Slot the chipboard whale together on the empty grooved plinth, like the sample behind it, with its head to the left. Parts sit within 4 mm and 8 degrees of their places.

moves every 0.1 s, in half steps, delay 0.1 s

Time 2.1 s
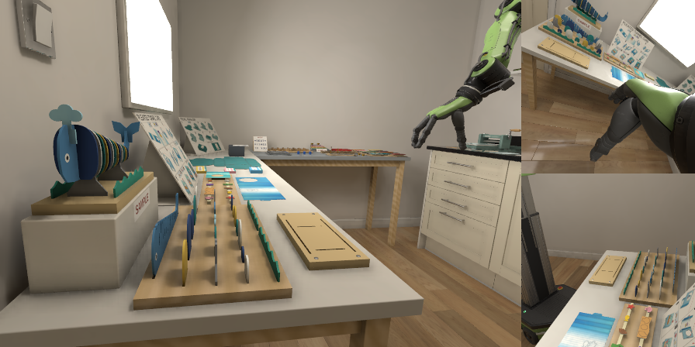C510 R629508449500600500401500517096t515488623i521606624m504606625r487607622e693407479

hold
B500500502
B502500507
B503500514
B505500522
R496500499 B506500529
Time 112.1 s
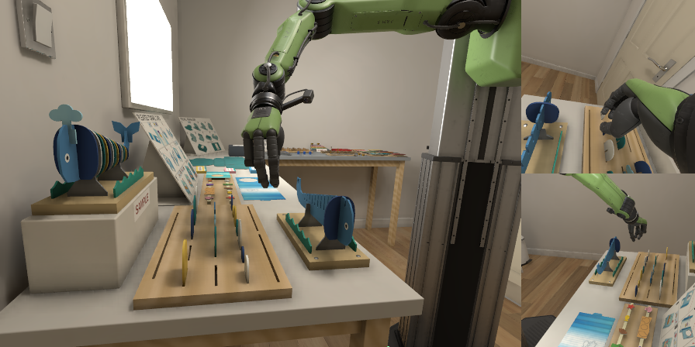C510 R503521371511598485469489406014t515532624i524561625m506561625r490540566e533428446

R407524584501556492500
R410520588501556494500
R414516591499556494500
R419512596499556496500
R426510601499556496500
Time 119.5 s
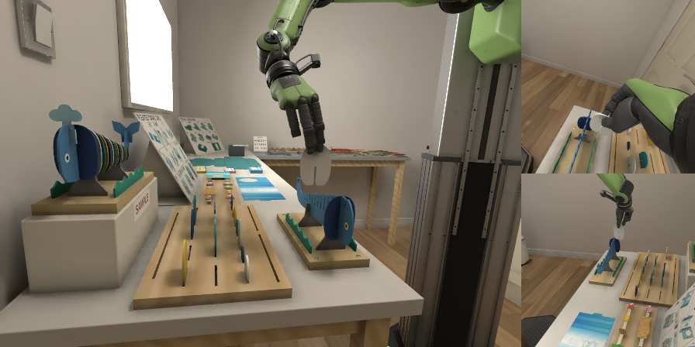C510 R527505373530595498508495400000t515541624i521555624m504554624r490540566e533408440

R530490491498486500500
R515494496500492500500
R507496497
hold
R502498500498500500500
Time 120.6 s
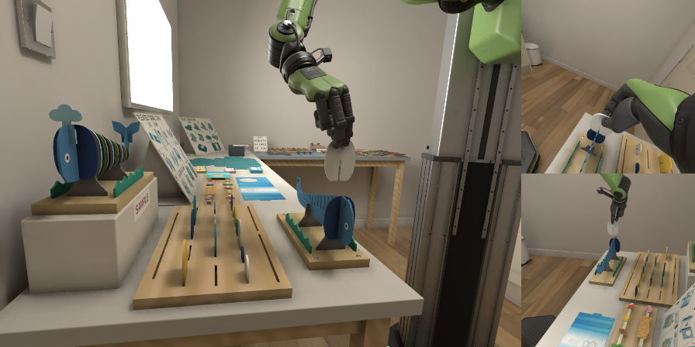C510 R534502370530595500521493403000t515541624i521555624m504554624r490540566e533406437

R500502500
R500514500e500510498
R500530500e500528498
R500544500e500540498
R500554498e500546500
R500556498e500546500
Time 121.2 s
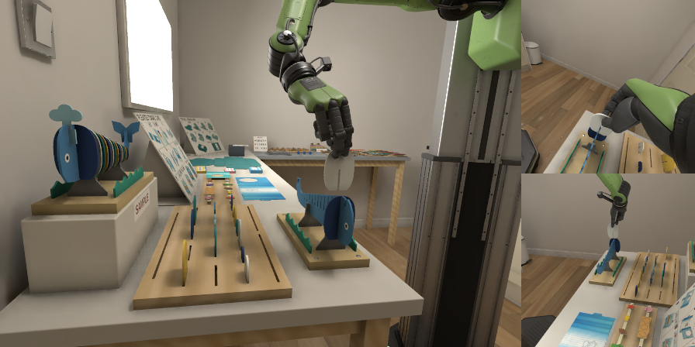C510 R534508370530595500521494402000t515541624i521555624m504554624r490540566e533411437

R500552498e500546500
R500544498e500542498
R499528496500498498500e501532496
hold
hold
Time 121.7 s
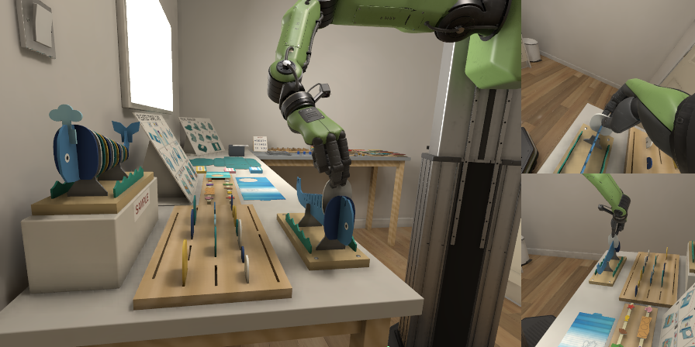C510 R535520370530596500521494402000t515541624i521555624m504554624r490540566e533423437

hold
hold
R502502502
hold
hold
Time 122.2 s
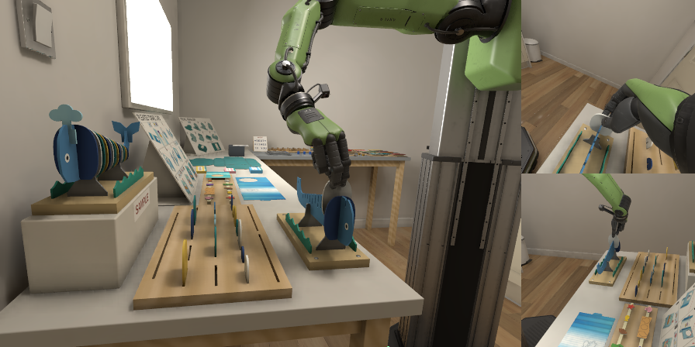C510 R534520370530596500521494403000t515541624i521555624m504554624r490540566e533423437

hold
R500502500
R500510500e500510500
R500512500e500512500
hold
hold
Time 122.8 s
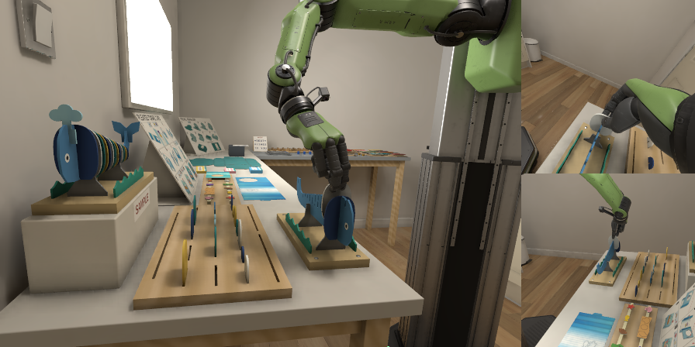C510 R534522370530595500521494403000t515541624i521555624m504554624r490540566e533425437

hold
hold
hold
hold
Rt499496500i500502500m500503500
Ri499502500
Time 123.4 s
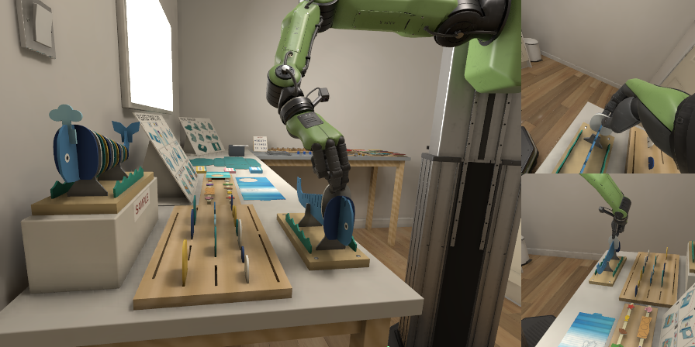C510 R534522370530595500521494403000t515541624i521555624m504554624r490540566e533425437

Ri499502500m501503500
Rt499495500i500502500m500503500
Rt499497500i501503500m500503500
Rt499499501i501502501m500503501
hold
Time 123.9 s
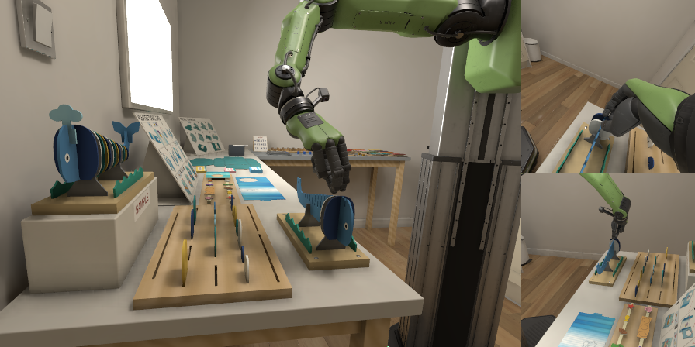C510 R534522370530595500521494403009t514535624i521559624m504559624r490540566e533425437

hold
hold
hold
R486494498500506500500t502497500i503502500m502500501
R466490496500514498500
R438488498501526496500t501497500i502501500
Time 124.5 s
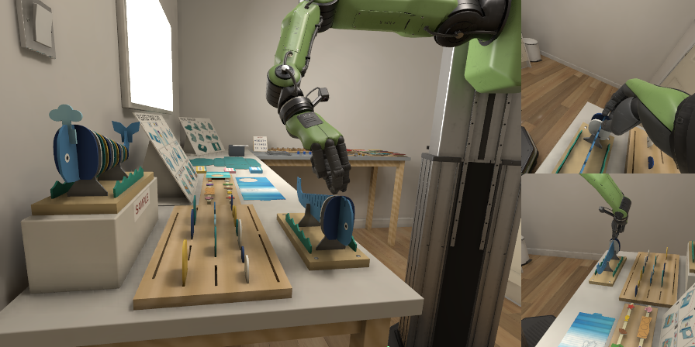C510 R534522370530595500521494402010t514535625i521560625m504561625r490540566e533425437

R414490504501540496500
R398502515500552498500
R394514529502560500500
R396520537502564500500
R400522540502564502500
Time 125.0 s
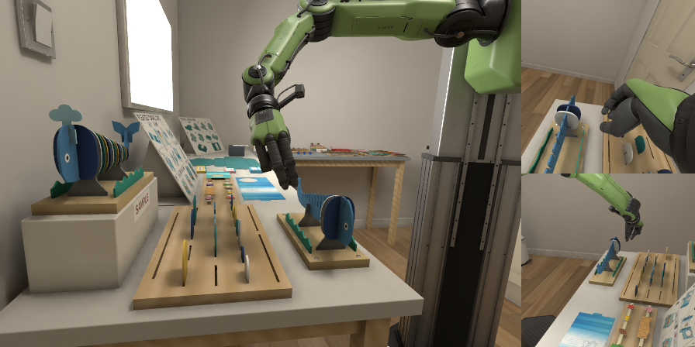C510 R511521372530595489481495402014t515532625i524561625m506561626r490540566e533430443

R401524544502564502500
R405520549501564504500
R408518556501562504500
R413516561501562504500
R418512563499564506500
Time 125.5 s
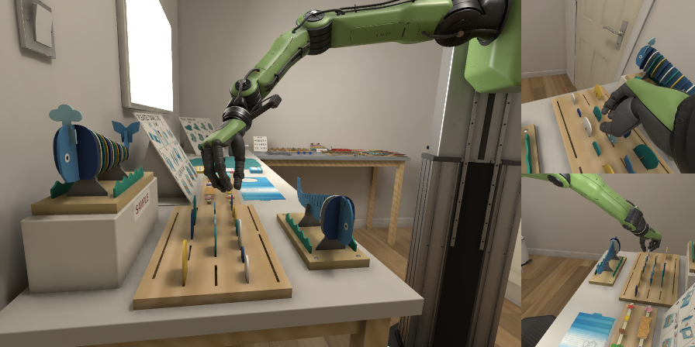C510 R484526385518595475430495429014t515532625i524561625m506561626r490540566e534436450

R426510567499562506500
R440510565499554506500
R456510556497544506500
R475510542497532504500
R487508528500522502500
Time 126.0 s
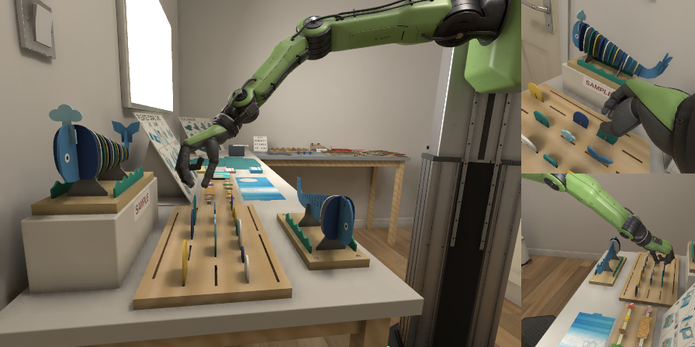C510 R465529401499595469404491474014t515532625i524561625m506561626r490540566e535438453

R498504514500512502500
R501502504
R500500502
hold
hold
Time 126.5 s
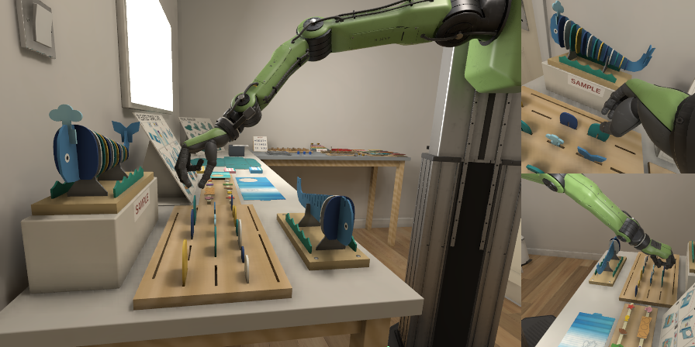C510 R464531405495595468402489484014t515532625i524561625m506561626r490540566e535439454

hold
R500504498
R502518498e499514496
R500532500e499530496
R500540500e498538498
R498536500500500500500e498536498
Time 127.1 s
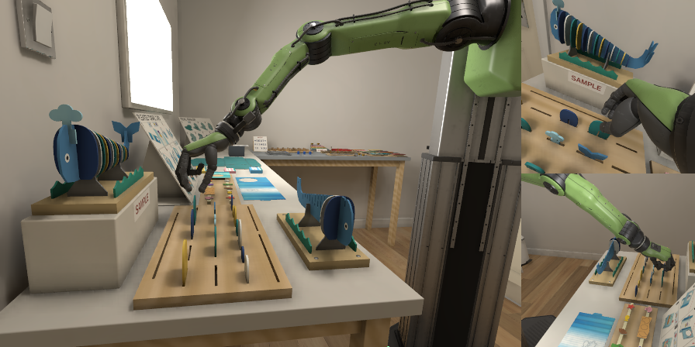C510 R464533405495595469402489484014t515532625i524561625m506561626r490540566e535442454

R500522500e498522498
Re500508498
hold
hold
hold
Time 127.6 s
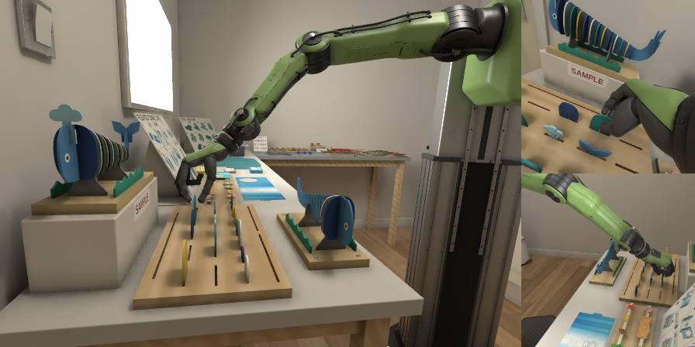C510 R463539405495595469402490484014t515532625i524561625m506561626r490540566e535447453

hold
Rt500506500i498498500m499496500
hold
Rt501506499i498497500m499496499
Rt501507498i499496499m499495498
Ri499496499m499495498
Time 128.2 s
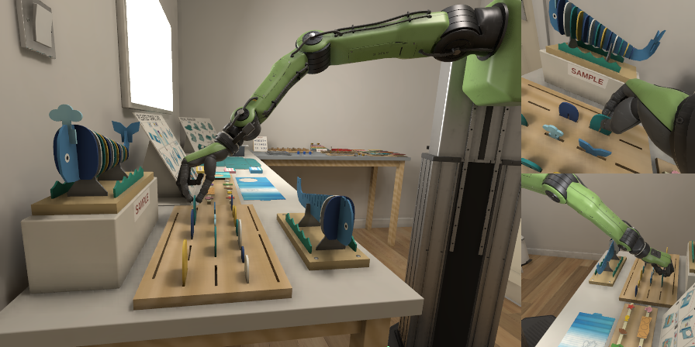C510 R464539405495595469402490484004t515539624i522559625m505557625r490540566e535447453

Ri500496499
Rt501506499i500496499m500496498
Ri500495499m500495498
R500500500i499495498m500495497
Ri499495498
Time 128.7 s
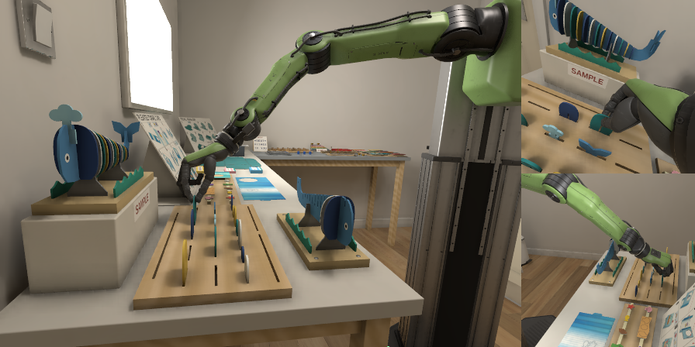C510 R464539405495595469402490484000t516540624i521555625m504554624r490540566e535447453

Ri499495498m500495497
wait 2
R500492500e498490498
R500478500e498476498
R500462500e498462498
R502450500e499452494
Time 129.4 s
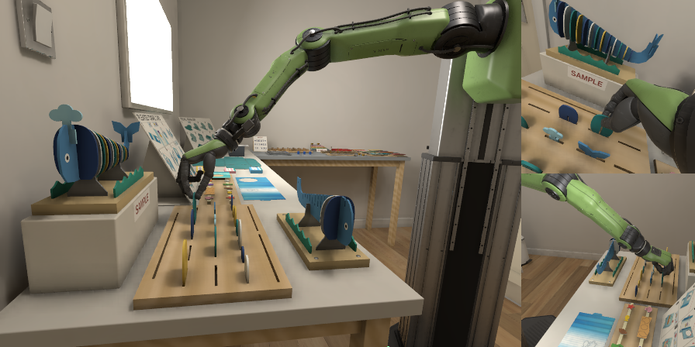C510 R463538405495595469402490484000t516540624i521554624m504553624r490540566e535445453

R504440501e497446491
R504444501e497448493
R506448501e499452496
R506450503e500456500
R506448503e500454500
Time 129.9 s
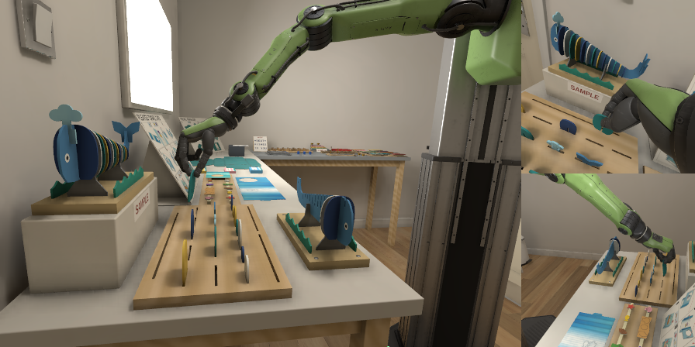C510 R463523405496595469402490484000t516540625i520554624m504552623r490540566e535432452

R506448503e500454500
R506452503e500456500
R506462503e503462507
R506476503e503476507
Re502492502
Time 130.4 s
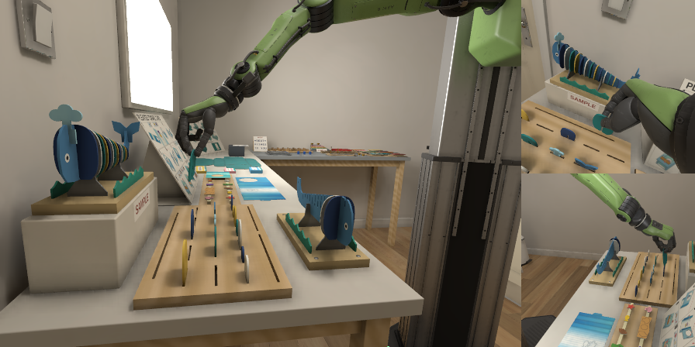C510 R463512405495595469402490484000t516540625i520554624m504552623r490540566e535420453

hold
R498502498
hold
hold
R517500483503486496500
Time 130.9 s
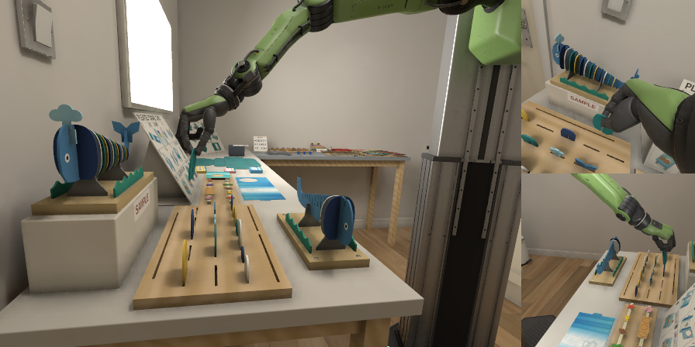C510 R463512405495595469402490484000t516540625i520554624m504552623r490540566e535419453

R534502465505470493500
R553502450506454491500
R566500444506444491500
R574498443503440492500
R580494446503440492500
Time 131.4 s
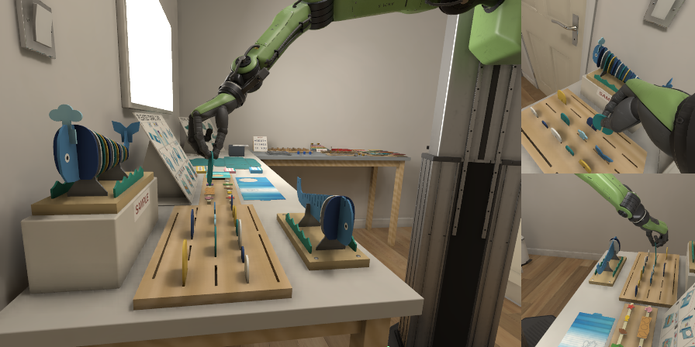C510 R474512396510596473411496455000t516540625i520554624m504552623r490540566e535419452

R583490451503438492500
R584488455501438492500
R586484460501440492500
R589482462501440494500
R591478464499438494500
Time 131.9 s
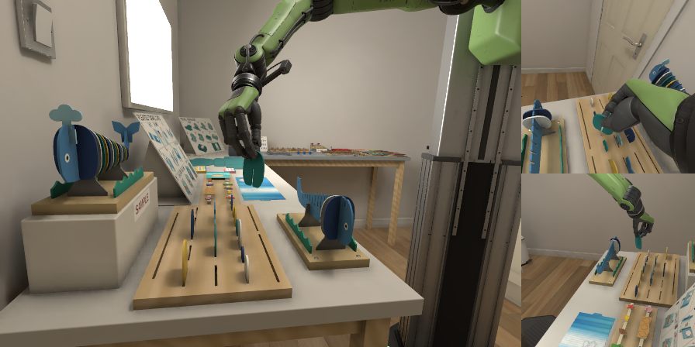C510 R499509383529595488454503411000t516540625i520554624m504552623r490540566e534415448

R592476469499438494500
R594474471499440494500
R592472473499442494500
R581474479499448494500
R567476485501456496500
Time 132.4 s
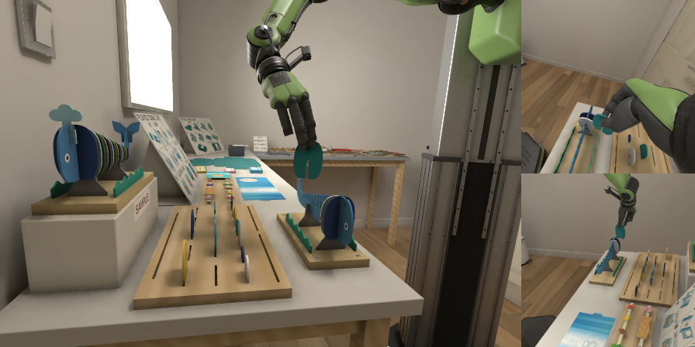C510 R524503375535594506508503400000t516540625i520554624m504552623r490540566e533407438

R548484490501470496500
R531488495500482498500
R516494499498490498500
R508496499498494498500
hold
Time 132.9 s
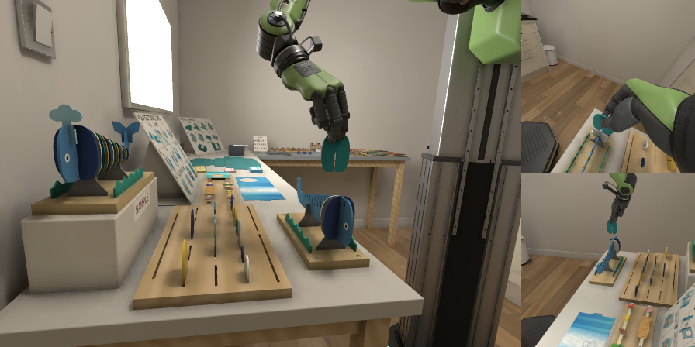C510 R534500374535593513530502405000t516540625i520554624m504552623r490540566e533403431

hold
hold
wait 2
R500504500
R500516500e500514498
R500532498e500530498
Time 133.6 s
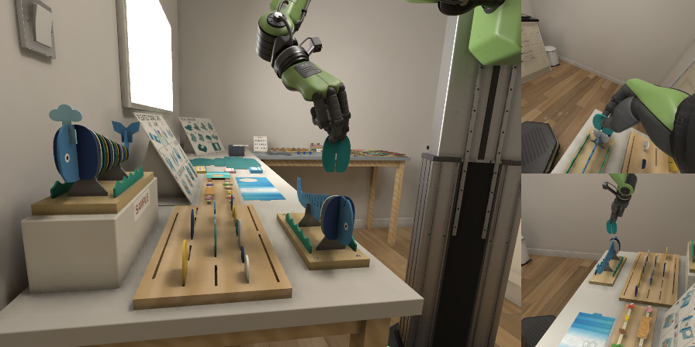C510 R534500374535593513530502405000t516540625i520554624m504552623r490540566e533403431

R500546498e500542498
R500556498e500546498
R500558500e500546500
R500554498e500546500
R498548498e500544498
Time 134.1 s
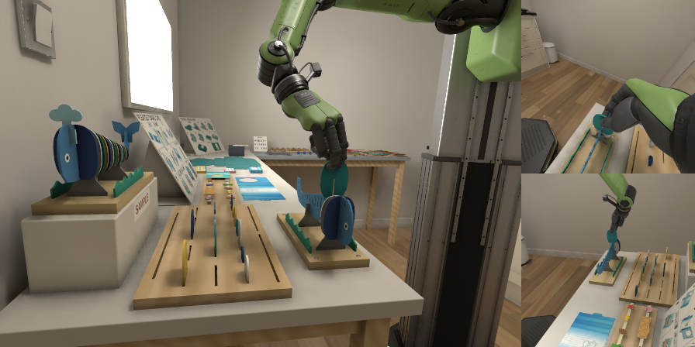C510 R534513374534593513530502405000t516540625i520554624m504552623r490540566e533414431

R499544496e500542498
R499536496e501542496
R498520498
hold
hold
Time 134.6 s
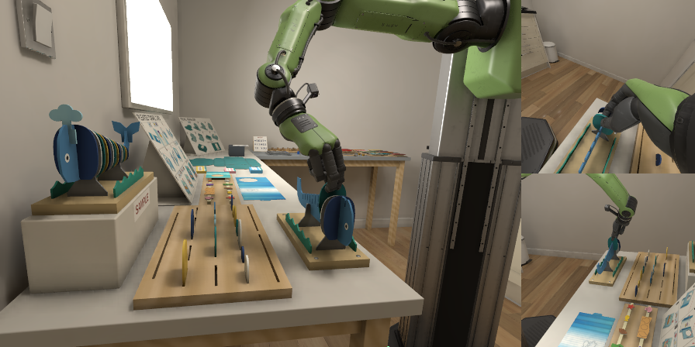C510 R534522374536593513530502405000t516540625i520554624m504552623r490540566e533425431

hold
hold
hold
hold
hold
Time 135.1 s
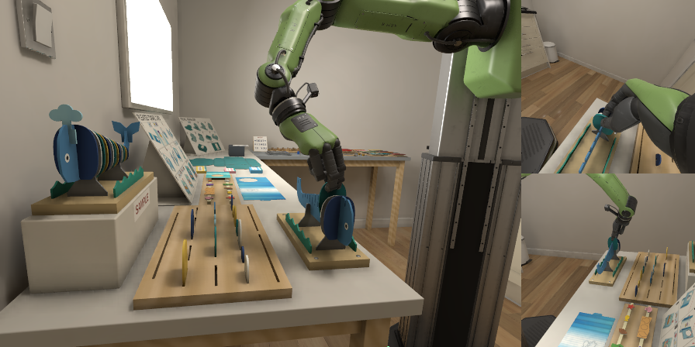C510 R534522374536593513530502405000t516540625i520554624m504552623r490540566e533425431

hold
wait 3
Rt500496500i500502500m500503500
Rt500498499i499502500
Rt501498499i499502500
Rt500497500i500502500m500504501
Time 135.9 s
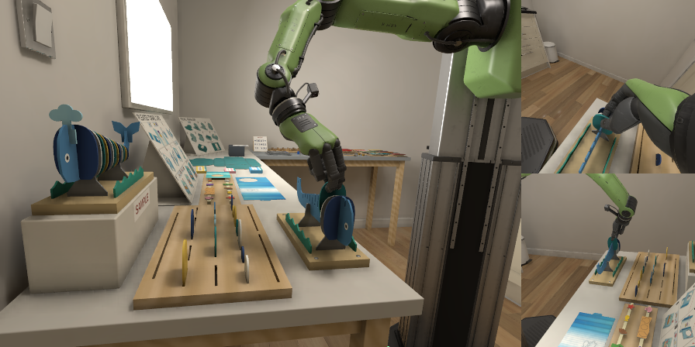C510 R534522374536593513530502405002t516538624i520555624m504554623r490540566e533425431

Rt499498500i501503500m500504501
Rt499499501i501503501m500504502
Rm500503501
hold
hold
hold
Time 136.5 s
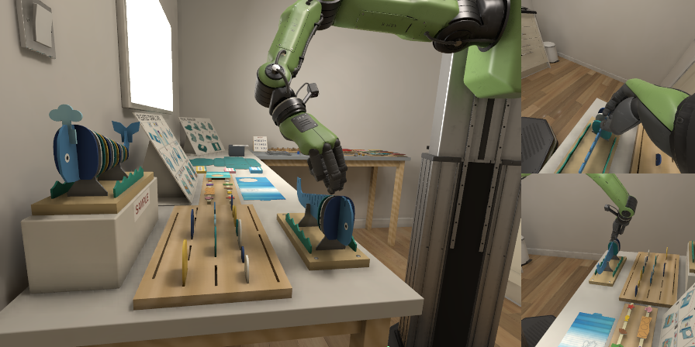C510 R534522374536593513530502405010t515535625i521560625m504561625r490540566e533425431

R502490500e500488498
R502476500e500474498
R502460500e500462498
R502448500e500454498
R500442500e500452498
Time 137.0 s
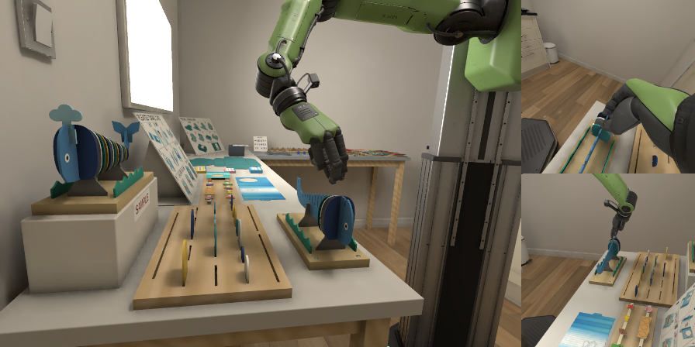C510 R534517374536593513530502405010t515535625i521560625m504561625r490540566e533420431

R500446502e500454498
R502452502e500454498
R502452502e500454498
R502458502e500456498
R502470502e500462500
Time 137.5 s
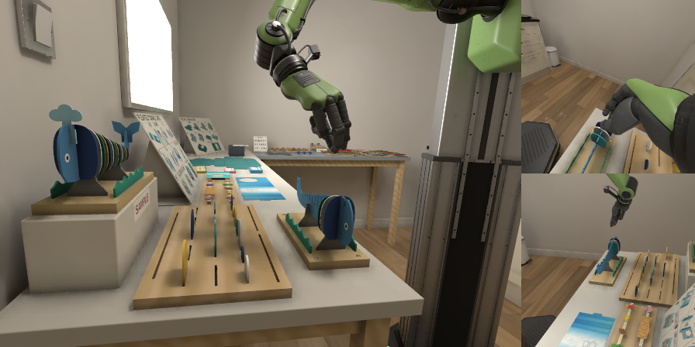C510 R534502373536592513531501405010t515535625i521560625m504561625r490540566e533408430

hold
hold
hold
hold
hold
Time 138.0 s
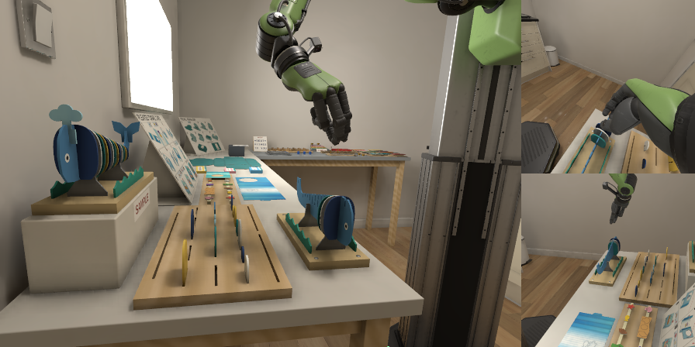C510 R534500374535593513530502405010t515535625i521560625m504561625r490540566e533403431

R486508500493514505500t500497500i503501500m502501500
R467520501487528508500
R453532502480544511500i502501500m502500500
R443540503477552514500
R439542502475558516500
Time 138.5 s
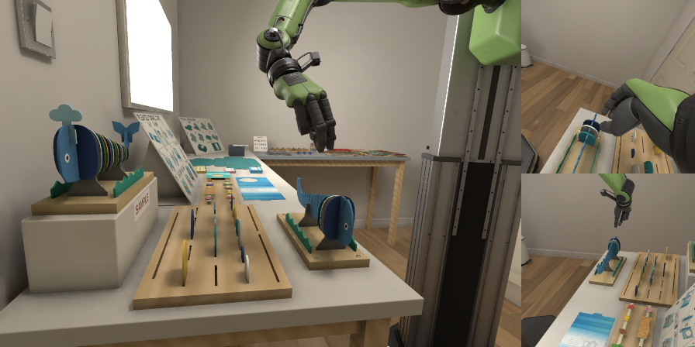C510 R526505373531595495507492401013t515533625i524561625m506561625r490540566e533409440

R440542498475558516500
R440542494477560516500
R439544490479560517500
R438546484481560515500
R434548473484562513500
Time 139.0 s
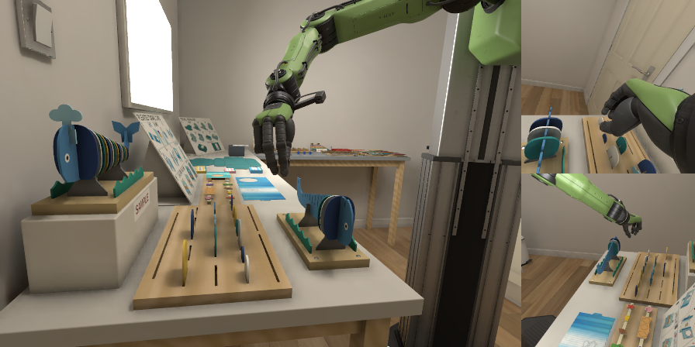C510 R509516371506594465458470414014t515532625i524561625m506561625r490540566e539433460

R428550460486564512500
R424550445493564507500
R424544433500562502500
R423534426505556495500
R426522431508550489500
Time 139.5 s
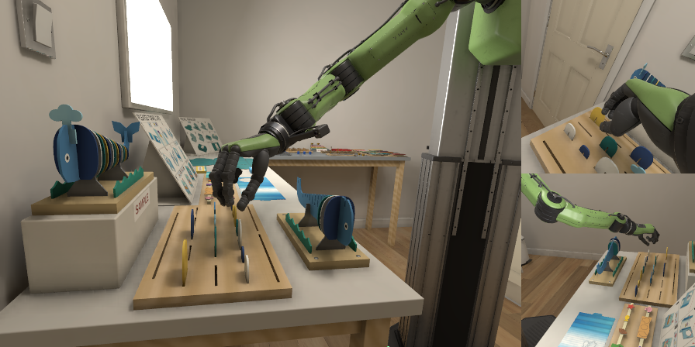C510 R489529358479591463421462452014t515532625i524561625m506561625r490540566e555466449

R429510438509546483500
R441498454509538481500
R456492470509528483500
R472490485507520485500
R485490493504514488500
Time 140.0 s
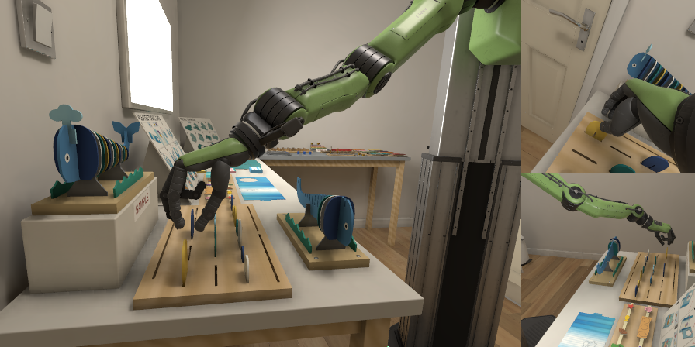C510 R475532345483596478405479479014t515532625i524561625m506561625r490540566e558466411

R492492501
R495496503502502498500
hold
hold
hold
